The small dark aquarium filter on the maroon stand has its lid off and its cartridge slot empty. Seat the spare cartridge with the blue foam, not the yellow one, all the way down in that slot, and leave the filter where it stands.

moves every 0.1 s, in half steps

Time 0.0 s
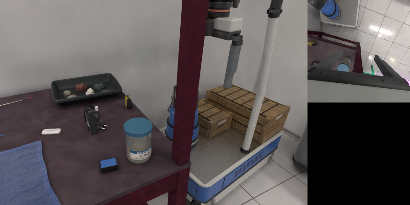C529 R543564405500600500559500419128

R501496502500500500472
R495496511
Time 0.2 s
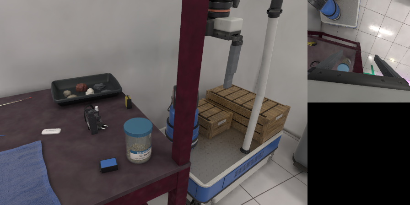C529 R543564405500600500559500419128

R484498527498498501500
R466500548497496503500
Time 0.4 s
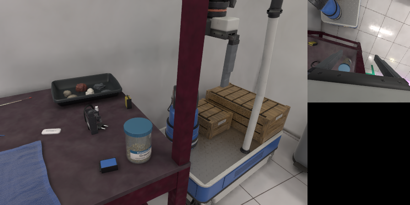C529 R541564408499600499560500420122

R447502570497496503500
R426506577496494505500
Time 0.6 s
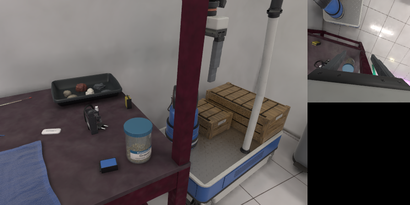C529 R535565416498600498561500421100

R414510576495494505500
R403516562496492507500
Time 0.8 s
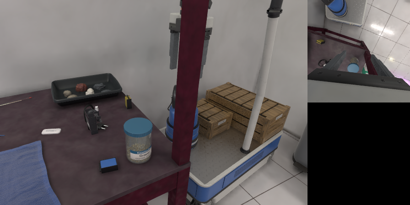C529 R526567423497600496563499422100

R395518547496492507500
R390522529496492507500
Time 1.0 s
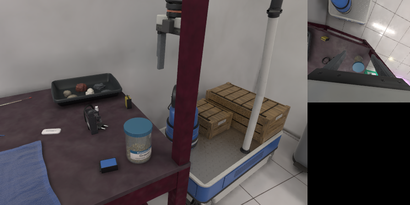C529 R515569428496600495566499424100

R386524514496494507500
R386526499495494509500
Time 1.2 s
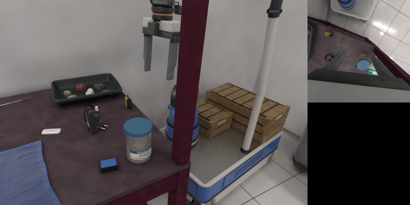C529 R507571429495600493567499426100

R386528484495494509500
R387530474496494507500
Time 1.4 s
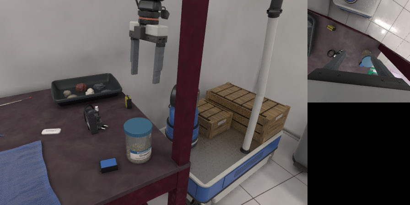C529 R492575428492599491569499427100

R387530466496494507500
R391528465496494507500
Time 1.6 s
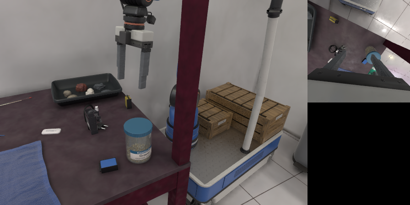C529 R481578425491599489570499429100

R395526466496494507500
R413522471496496505500
